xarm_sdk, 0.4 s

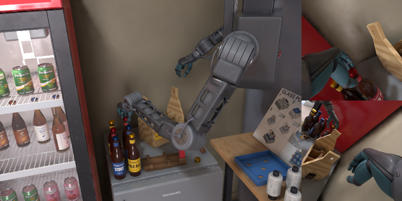R 424 -351 342, 29 -7 -95, 78 60 19, 15, tips 15 32 124, 24 62 126, 6 62 125, -10 40 66. L 597 66 218, 22 -17 -96, -77 58 -28, 37, tips 15 -21 124, 24 -73 125, 7 -72 125, -10 -41 66. Base. Camera -74 1145 843, 40 -83 -39, -91 -41 -6
right.set_servo_cartesian([424.0, -350.8, 342.2, 168.6, 13.5, 125.0])
right.set_gripper_position(133)
right.move_thumb(14.6, 31.7, 123.8)
right.move_index(23.6, 61.5, 125.5)
right.move_middle(6.2, 62.0, 125.2)
right.move_ring(-10.0, 40.3, 65.8)
left.set_servo_cartesian([596.9, 66.1, 217.7, -163.8, 0.1, -127.1])
left.set_gripper_position(324)
left.move_thumb(14.7, -21.0, 124.2)
left.move_index(23.6, -72.7, 125.2)
left.move_middle(6.6, -72.3, 125.4)
left.move_ring(-9.8, -40.5, 65.7)
base.move(0.0, 0.0, 0.0)

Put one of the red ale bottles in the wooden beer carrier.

right.set_servo_cartesian([423.8, -350.6, 342.1, 168.6, 13.5, 125.0])
right.set_gripper_position(139)
right.move_thumb(14.5, 32.2, 123.9)
right.move_middle(6.2, 62.7, 125.4)
right.move_ring(-10.0, 40.8, 65.4)
left.set_servo_cartesian([595.7, 66.2, 204.8, -163.8, 0.0, -126.6])
left.set_gripper_position(209)
left.move_thumb(14.8, -26.7, 124.2)
left.move_index(23.6, -66.3, 125.2)
left.move_middle(6.6, -64.3, 125.4)
left.move_ring(-9.8, -40.9, 65.2)
